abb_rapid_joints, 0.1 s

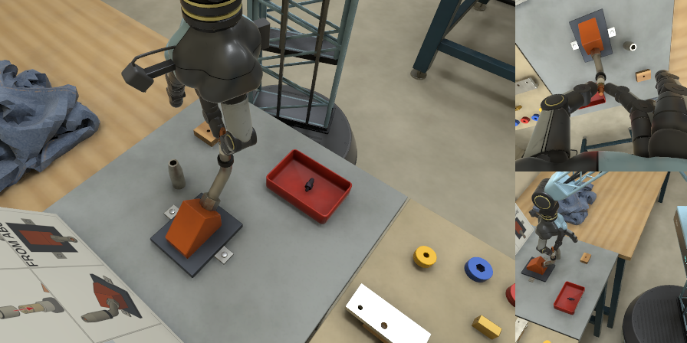R joints -30 36 -33 108 26 44 115, 685 53 184, -1 -1 -100, -67 -74 1, 10, tips 0 -18 176, 30 99 175, 0 15 178, -30 99 175. Torso joints 564. Camera 1002 202 564, -57 -18 -80, -31 95 1
MoveAbsJ [-30.2,36.0,-32.7,108.0,26.4,44.3,115.2], vmax, fine, tool0;
g_MoveTo 9.6;
Set_thumb [0.0,-17.6,175.6];
Set_index [30.3,99.5,174.9];
Set_middle [0.0,15.2,178.5];
Set_ring [-30.3,98.7,175.2];
Set_torso [563.7];

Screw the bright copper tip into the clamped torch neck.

MoveAbsJ [-30.1,35.4,-32.7,108.1,26.1,44.5,114.5], vmax, fine, tool0;
g_MoveTo 10.4;
Set_thumb [0.0,-19.1,174.5];
Set_index [30.3,99.3,175.0];
Set_middle [0.0,16.2,177.5];
Set_ring [-30.3,98.0,175.3];
